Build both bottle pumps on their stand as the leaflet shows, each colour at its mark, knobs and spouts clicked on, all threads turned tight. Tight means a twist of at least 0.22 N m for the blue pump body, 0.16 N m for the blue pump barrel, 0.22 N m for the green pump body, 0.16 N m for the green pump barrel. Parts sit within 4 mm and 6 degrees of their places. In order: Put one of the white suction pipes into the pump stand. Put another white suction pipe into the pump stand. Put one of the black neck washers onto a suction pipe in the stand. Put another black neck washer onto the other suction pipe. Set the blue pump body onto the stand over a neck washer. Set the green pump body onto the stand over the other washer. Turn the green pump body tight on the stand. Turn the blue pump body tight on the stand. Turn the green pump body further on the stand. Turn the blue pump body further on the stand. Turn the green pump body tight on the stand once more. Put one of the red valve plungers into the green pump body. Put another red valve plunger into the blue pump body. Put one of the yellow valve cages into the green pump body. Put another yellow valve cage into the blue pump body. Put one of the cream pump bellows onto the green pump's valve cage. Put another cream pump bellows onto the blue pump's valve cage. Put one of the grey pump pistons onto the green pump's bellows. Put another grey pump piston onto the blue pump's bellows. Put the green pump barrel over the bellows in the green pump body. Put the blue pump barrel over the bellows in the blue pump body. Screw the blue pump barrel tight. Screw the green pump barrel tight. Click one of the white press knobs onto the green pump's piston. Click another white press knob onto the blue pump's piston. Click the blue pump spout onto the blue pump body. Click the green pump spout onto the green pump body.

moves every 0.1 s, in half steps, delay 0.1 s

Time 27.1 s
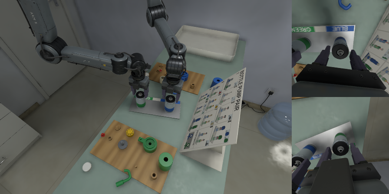C549 R487656387500600500407500538062e400582389 L529655379500600500591500460063e512581463

R508448479500506500500 L513452529500498500500
R516450456500512500500 L526460558502496500500
R526466427500518500500 L541472589502494500500
R531484400500524502500 L549484609500492500500
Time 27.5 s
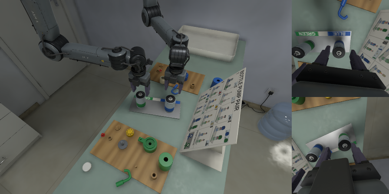C549 R490644380501600500410501544067e400582394 L533645388500600500592500462068e506582468

R529500385500528502500 L556494618500492500500
R526510383500530500500 L555504620502492500500
R522518380498532500500 L554512618502492500500
R520522380498532500500 L554518616500490498500
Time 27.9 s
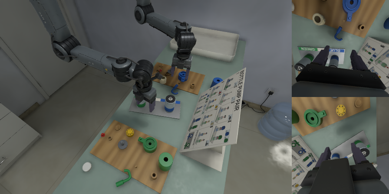C549 R496645355500600501422499563067e413584394 L545644414499600500595500468068e495584482

R516528381498530500500 L554526616500490498500
R514532391498528500500 L551532611502492500500
R509536408498522500500 L542540591502494500500
R507540430498518500500 L532546567500494500500
